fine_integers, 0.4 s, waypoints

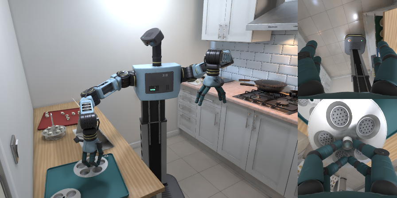R 554 -437 168, 1 -1 -100, -86 52 -1, 15, tips 19 -15 130, 19 16 131, -19 7 127, -19 -6 127. L 514 161 408, 0 0 -100, 0 -100 0, 112, tips 19 66 131, 19 -66 131, -19 -66 131, -19 66 131. Base. Camera 1389 -333 760, -93 19 -33, 21 98 -3
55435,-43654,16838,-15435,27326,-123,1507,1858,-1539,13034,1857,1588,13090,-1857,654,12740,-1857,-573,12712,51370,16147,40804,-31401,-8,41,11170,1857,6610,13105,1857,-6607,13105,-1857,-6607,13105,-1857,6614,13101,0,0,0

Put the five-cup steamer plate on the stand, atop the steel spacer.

53660,-53589,30127,-19731,24467,-36,77,1857,-612,12628,1857,-16,12470,-1857,119,12453,-1857,-4,12442,51384,16137,40802,-31397,-7,22,11170,1857,6610,13104,1857,-6607,13105,-1857,-6607,13105,-1857,6614,13101,-15,2,-1
